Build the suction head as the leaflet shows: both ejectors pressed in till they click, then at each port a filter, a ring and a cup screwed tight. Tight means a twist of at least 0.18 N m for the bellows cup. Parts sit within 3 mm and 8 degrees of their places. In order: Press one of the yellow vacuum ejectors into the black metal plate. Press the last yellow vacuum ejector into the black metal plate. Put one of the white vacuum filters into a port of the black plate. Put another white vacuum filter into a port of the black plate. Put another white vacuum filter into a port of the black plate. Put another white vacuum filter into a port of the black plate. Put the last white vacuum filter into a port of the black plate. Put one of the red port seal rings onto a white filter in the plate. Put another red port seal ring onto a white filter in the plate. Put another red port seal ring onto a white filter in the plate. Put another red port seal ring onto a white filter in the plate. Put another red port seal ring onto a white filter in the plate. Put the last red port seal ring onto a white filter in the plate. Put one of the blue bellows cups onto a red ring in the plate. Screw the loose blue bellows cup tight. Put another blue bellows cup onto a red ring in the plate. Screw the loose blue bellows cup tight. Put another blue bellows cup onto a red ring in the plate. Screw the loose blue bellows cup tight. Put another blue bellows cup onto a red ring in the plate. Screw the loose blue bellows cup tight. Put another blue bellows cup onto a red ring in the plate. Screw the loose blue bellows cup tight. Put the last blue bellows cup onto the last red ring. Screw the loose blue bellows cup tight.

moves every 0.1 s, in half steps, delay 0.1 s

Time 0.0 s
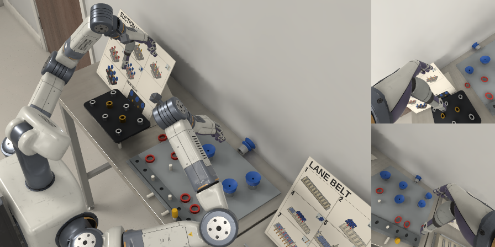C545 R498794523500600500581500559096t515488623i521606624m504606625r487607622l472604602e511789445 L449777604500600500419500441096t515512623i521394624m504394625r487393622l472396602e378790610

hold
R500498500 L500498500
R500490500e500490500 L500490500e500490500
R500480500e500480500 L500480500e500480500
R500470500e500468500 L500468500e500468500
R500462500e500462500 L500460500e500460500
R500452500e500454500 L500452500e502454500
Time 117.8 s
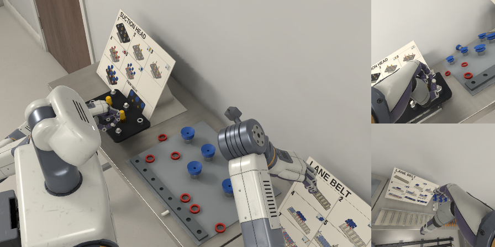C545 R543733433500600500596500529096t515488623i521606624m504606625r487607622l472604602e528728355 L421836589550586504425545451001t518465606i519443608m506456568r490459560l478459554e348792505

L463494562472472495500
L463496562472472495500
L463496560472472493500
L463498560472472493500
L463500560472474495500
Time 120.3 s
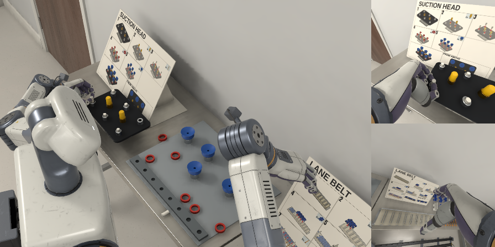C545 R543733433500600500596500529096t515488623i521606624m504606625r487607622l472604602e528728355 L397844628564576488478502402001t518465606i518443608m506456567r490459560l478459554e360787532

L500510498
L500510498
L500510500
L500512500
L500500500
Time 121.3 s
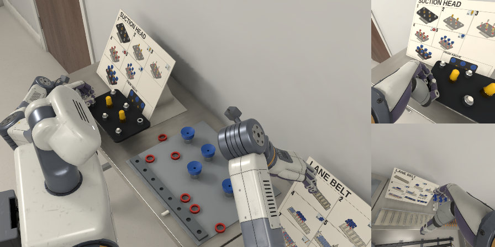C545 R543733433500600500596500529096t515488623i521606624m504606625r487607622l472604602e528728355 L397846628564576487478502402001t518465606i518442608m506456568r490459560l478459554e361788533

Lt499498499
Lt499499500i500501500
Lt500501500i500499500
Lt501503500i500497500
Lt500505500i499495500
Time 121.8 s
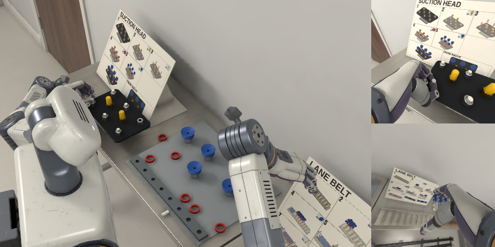C545 R543733433500600500596500529096t515488623i521606624m504606625r487607622l472604602e528728355 L397846628564576487478502402002t518466606i518441608m506456568r490459560l479459554e361788533

L500500500t500506501i499494500m500500502r500500502l500500502
Lt499503500i499495500m500500504
Lm500500505
Lm500500504r500500502l500500502
hold
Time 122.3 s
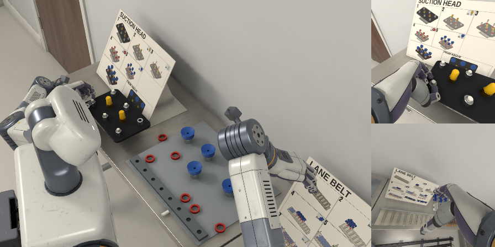C545 R543733433500600500596500529096t515488623i521606624m504606625r487607622l472604602e528728355 L397846628564576487478502402010t518471606i517435608m506456571r490459562l478460556e361788533

L500498500i500501500m500500502r500500502
L500480500502502502500r500500502l500500501
L502456496506504502500
L515448477514512503500r500501501
L528456455522520505500r500501501l500501501
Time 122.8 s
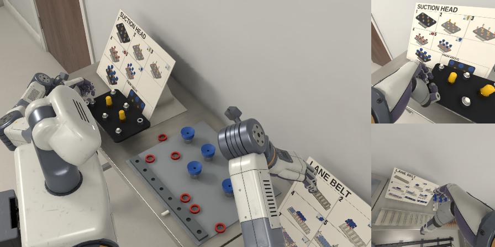C545 R543733433500600500596500529096t515488623i521606624m504606625r487607622l472604602e528728355 L398840627563577489476505403010t518471606i517435608m506457574r490459565l478460558e359787532

L537472440528526505500l501501502
L541484434530528504500
L543494432530528506500e483522443
L545500432528528507500e487520447
L544504430528528505500e493524448
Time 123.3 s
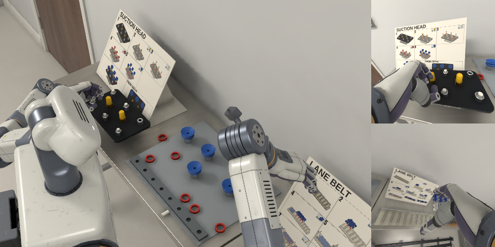C545 R543733433500600500596500529096t515488623i521606624m504606625r487607622l472604602e528728355 L407835612556583495454526415010t518471606i517435608m506457574r490460566l479461560e352790518

L543506432528526505500
L542506430528526505500
L543506432528528505500
L543508432528528507500
L543510432528528507500
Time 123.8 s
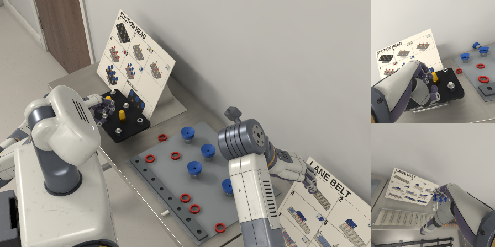C545 R543733433500600500596500529096t515488623i521606624m504606625r487607622l472604602e528728355 L419837593551586505433544440010t518471606i517435608m506457574r490460566l479461560e352798501

L543510432528526507500
L543508432528526505500e506518458
L542508430528528505500
L541510432528528507500
L541510432528528507500
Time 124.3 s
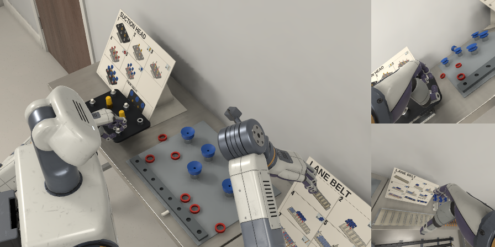C545 R543733433500600500596500529096t515488623i521606624m504606625r487607622l472604602e528728355 L429839577549586515420551468010t518471606i517435608m506457574r490460566l479461560e353802492

L543510432528526507500
L542508430528528505500
L542508430528528505500
L541510432528528507500e504502468
L541510432528526507500e502500470
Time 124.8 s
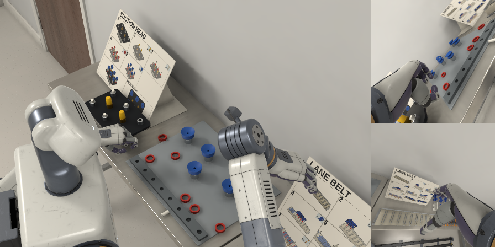C545 R543733433500600500596500529096t515488623i521606624m504606625r487607622l472604602e528728355 L441842558549583526413550505010t518471606i517435608m506457574r490460566l479461560e356805480

L541510432528526507500
L541510432528526505500
L543510432530528506500
L542510430528528507500
L541510432528528507500e499494484
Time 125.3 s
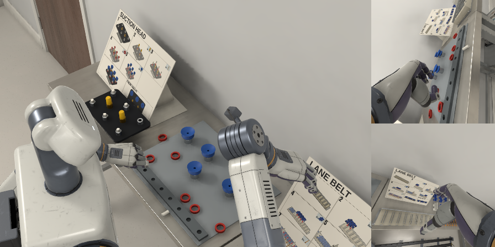C545 R543733433500600500596500529096t515488623i521606624m504606625r487607622l472604602e528728355 L452844541551578536416539537010t518471606i517435608m506457574r490460566l479461560e357806472

L541510432528528507500e484484503
L539512434528526507500e469474526
L539514434528526507500e466472542
L539518434528528507500e471474552
L539520434528528505500e481482559
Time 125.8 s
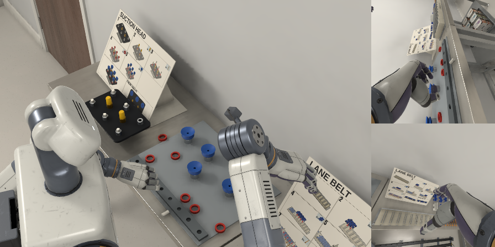C545 R543733433500600500596500529096t515488623i521606624m504606625r487607622l472604602e528728355 L462847523556571543426520564010t518471606i517435608m506457574r490460566l479461560e351800478

L539526436528528505500e493494554
L537532438528526507500e504506542
L528536455522522505500
L516538469516516503500
L507528486508510502500
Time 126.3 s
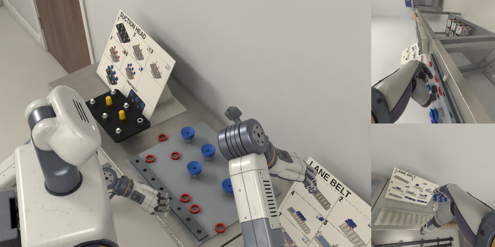C545 R543733433500600500596500529096t515488623i521606624m504606625r487607622l472604602e528728355 L470854511562564545439503579010t518471606i517435608m506457574r490460566l479461560e352801486

hold
L500502500500500500500
L500500500
hold
L500502500
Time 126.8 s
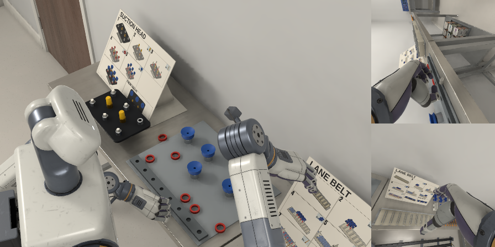C545 R543733433500600500596500529096t515488623i521606624m504606625r487607622l472604602e528728355 L471857510563563545441500581010t518471606i517435608m506457574r490460566l479461560e353802487

L502510502
L502516502500500502500
L502518502
L500518500
L500518498
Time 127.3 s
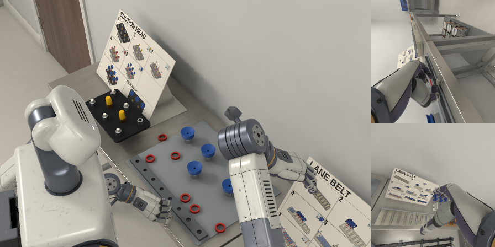C545 R543733433500600500596500529096t515488623i521606624m504606625r487607622l472604602e528728355 L471861510562564545441500581010t518471606i517435608m506457574r490460566l479461560e354803489

L500518498t500495500i501505500
L500518500
L500514502i501505500
Li500505500
Li500505500
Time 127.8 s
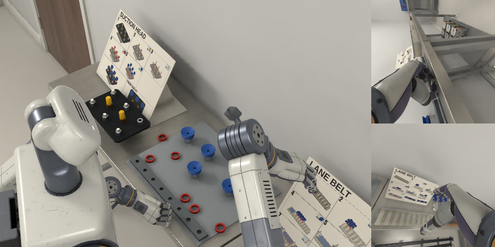C545 R543733432500600500596500529096t515488623i521606624m504606625r487607622l472604602e528728355 L471864510563563545441500581003t517466606i518440608m506456574r490460566l479461560e354803490

Lt500499500i500505500
Lt500501500i500501499l500500499
L498506502t501498499i501503498m500500497r500500498l500500498
Lt501498498r500500497l500500497
Lt501497498i501504498m500500497
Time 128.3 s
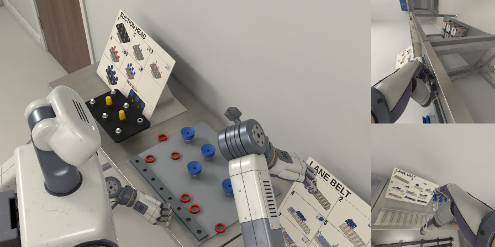C545 R543733432500600500596500529096t515488623i521606624m504606625r487607622l472604602e528728355 L471864510563563545441500581002t517466606i518442607m506456573r490460565l479461559e354803490

L498504500m500500497r500500497l501500497
Lm500500497r500500497
Lm500500497l501499498
Lm500500497r500500497l500500498
L498498502498498500500m500500497l500500498
L496480504492494500500e497498484
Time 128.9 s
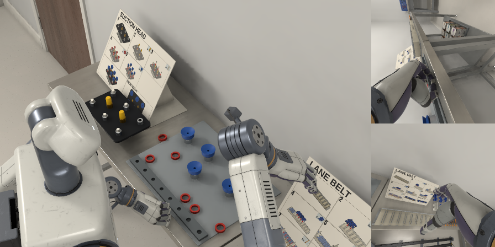C545 R543733432500600500596500529096t515488623i521606624m504606625r487607622l472604602e528728355 L471864510563563545441500581001t518465605i519442607m506456568r491460560l479460555e354803490

L497462512486490501500t500498500i500504499m500499498r499499499l500499499e495496478
L493452526478482499500t500499500i500502500m500499499
L490456541472476499500m500500501r499498500l500499500
L489462551468474500500r500499501l500500501
L487466557468474500500i501503499m500501502
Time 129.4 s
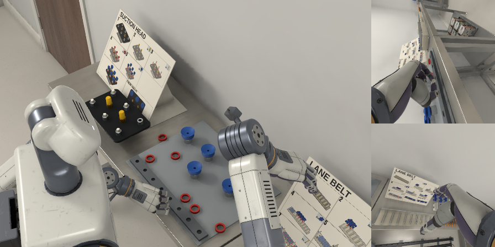C545 R543733432500600500596500529096t515488623i521606624m504606625r487607622l472604602e528728355 L469854516556571542430514570002t518466606i518443608m506456566r490459559l478459553e353802487

L487470559468474500500e500502506
L487474559470474500500e502504506
L485476559470474500500e505504510
L483478559470474500500
L485478561468474500500
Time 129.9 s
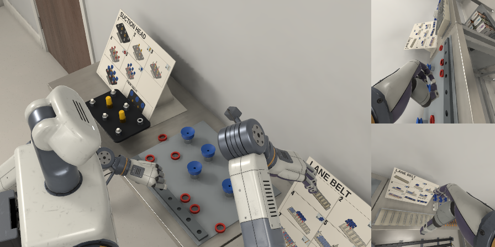C545 R543733433500600500596500529096t515488623i521606624m504606625r487607622l472604602e528728355 L465848529549581533418529549001t518466606i519443608m506457567r490459560l478459554e353802489

L485480563468474500500
L485482565470474500500
L483482563470474500500
L485482561470474500500
L483482561470474500500
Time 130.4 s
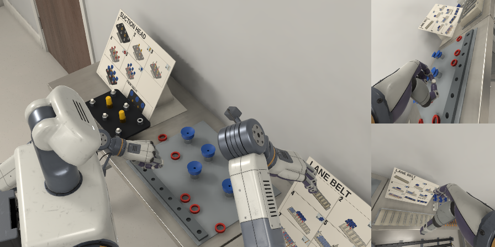C545 R543733433500600500596500529096t515488623i521606624m504606625r487607622l472604602e528728355 L461843546543589518410540516001t518466606i519443608m506457567r490459560l478459554e354802497

L483484561470474500500
L483482563468472500500
L483484563470474500500
L483482563470474500500
L483484563470474500500
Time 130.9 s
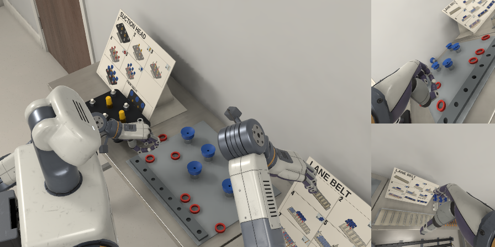C545 R543733433500600500596500529096t515488623i521606624m504606625r487607622l472604602e528728355 L457839560541591504410541486001t518466606i519443608m506457567r490459560l478459554e355801503

L483484563468474500500
L483484563468474500500
L483486563470474500500
L483488563470474500500
L481490563470474500500
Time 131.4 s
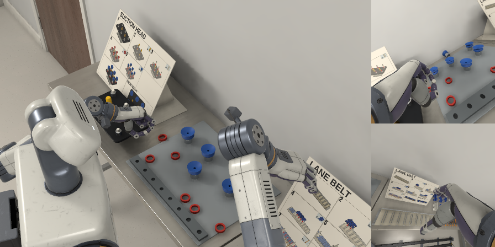C545 R543733433500600500596500529096t515488623i521606624m504606625r487607622l472604602e528728355 L452835577543589486418532453001t518466606i519443608m506457567r490459560l478459554e357799514

L481492563468474502500
L481498563470474502500
L481502565470474500500
L481510561470474500500
L485522557470474500500
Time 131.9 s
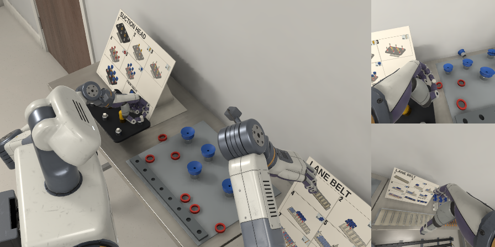C545 R543733433500600500596500529096t515488623i521606624m504606625r487607622l472604602e528728355 L447833593548583472432515429001t518466606i519443608m506457567r490459560l478459554e361796524

L486534545472476501500
L491540528478482501500
L495536514486488501500
L498520504
hold
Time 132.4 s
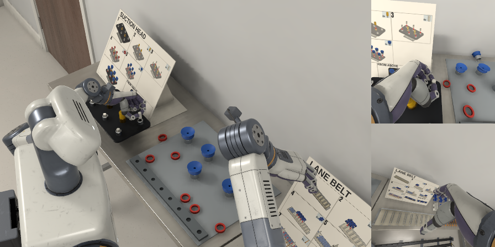C545 R543733433500600500596500529096t515488623i521606624m504606625r487607622l472604602e528728355 L445841601553577464444500417001t518466606i519443608m506457567r490459560l478459554e365797528

hold
hold
L498502502
L496504504
L498508504
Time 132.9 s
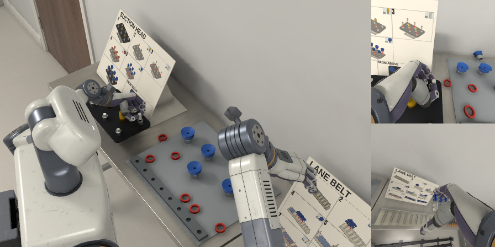C545 R543733433500600500596500529096t515488623i521606624m504606625r487607622l472604602e528728355 L445842601553577464444500417001t518466606i519443608m506457567r490459560l478459554e365797528

L500508502
L500510500
L500510500
L500512500
L500510500
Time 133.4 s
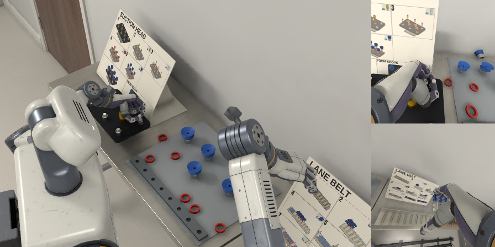C545 R543733433500600500596500529096t515488623i521606624m504606625r487607622l472604602e528728355 L445844602553577464444500417001t518466606i519443608m506457567r490459560l478459554e366798528

L500510500
L500510500
L500512500
L500510500
L500500500
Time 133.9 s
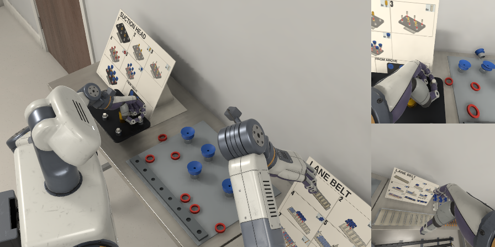C545 R543733432500600500596500529096t515488623i521606624m504606625r487607622l472604602e528728355 L445846602553577465444500417001t518466606i519443608m506457567r490459560l478459554e367799528

hold
hold
L500500500
hold
hold
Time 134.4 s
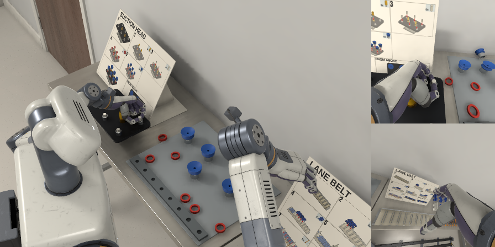C545 R543733433500600500596500529096t515488623i521606624m504606625r487607622l472604602e528728355 L445846602553577464444500417001t518466606i519443608m506457567r490459560l478459554e367799528

Li500502499
Lt500499500i500501500
Lt500502500i500498500
Lt500504501i500496500
L500500500t500507501i499492500m500500501r500500501l500500501
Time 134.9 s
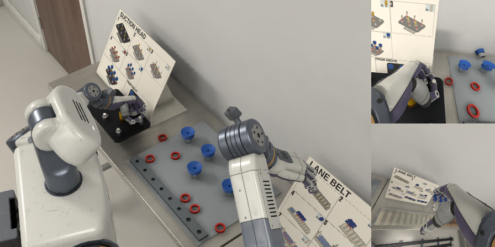C545 R543733433500600500596500529096t515488623i521606624m504606625r487607622l472604602e528728355 L445846602553577464444500417003t518467606i519442608m506457567r490459560l478459554e367799528

Li499493500m500500504r500501503l500500502
Lt499505501i499496500m500500505r500502503
Lt499499499m500500505r500502503
Lr500500502l500500502
Lm500500502r500500502
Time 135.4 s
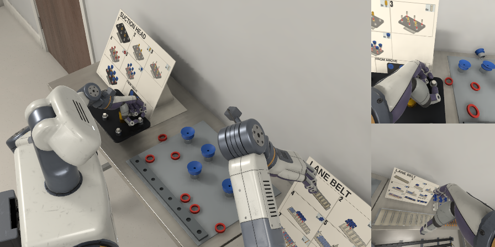C545 R543733433500600500596500529096t515488623i521606624m504606625r487607622l472604602e528728355 L445846602553577464444500417012t517473607i518435608m506457572r490461563l478459556e367798528

L500490500t500499500
L502466498502504500500r500499502l501501502
L511448483506510502500t499509501i498491499
L532450452510520503500t499510500i498489499
L550464425514528503500t499510500
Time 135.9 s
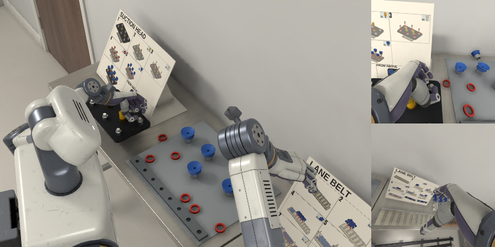C545 R543733433500600500596500529096t515488623i521606624m504606625r487607622l472604602e528728355 L446839599551579464440502420016t517475607i517431608m506457574r490460566l479460559e365796528

L560482411516532505500
L563496407516532505500i500499500e492496492
L563504407516532503500e496498498
L563508407516532503500
L561512407516532505500
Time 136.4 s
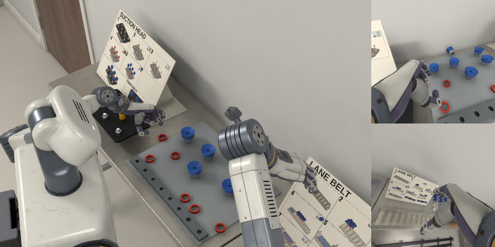C545 R543733433500600500596500529096t515488623i521606624m504606625r487607622l472604602e528728355 L461837576537586464420509440027t516482607i516424607m506457574r490460566l479460559e362795526

L563512407518532505500
L563512407518532503500
L561512407516532503500
L561512405516534505500
L561510407516532505500
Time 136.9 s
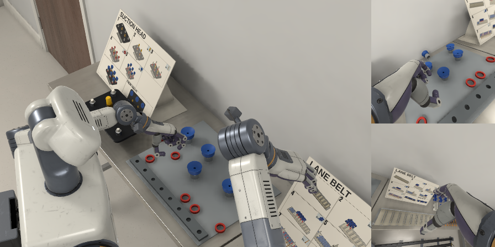C545 R543733433500600500596500529096t515488623i521606624m504606625r487607622l472604602e528728355 L478840550522593470405513470027t516482607i516424607m506457574r490460566l479460559e367797531

L563510405516532505500
L563512405516532505500
L563512405518532505500
L561512407518532503500
L561514405516532503500e580542500
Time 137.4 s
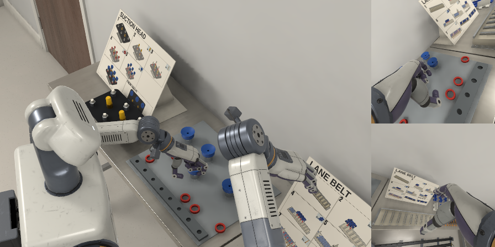C545 R543733433500600500596500529096t515488623i521606624m504606625r487607622l472604602e528728355 L494844526510598481401510500027t516482607i516424607m506457574r490460566l479460559e383802537

L559516405516532505500e588546490
L561518405516532505500
L561524405516532505500
L559532409516532503500
L550540421516530503500
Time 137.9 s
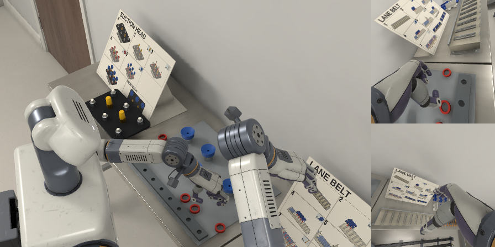C545 R543733433500600500596500529096t515488623i521606624m504606625r487607622l472604602e528728355 L508849504502600493404504526027t516482607i516424607m506457574r490460566l479460559e402811534

L535544444512522503500
L518538469506514502500
L505522488502506500500
hold
hold
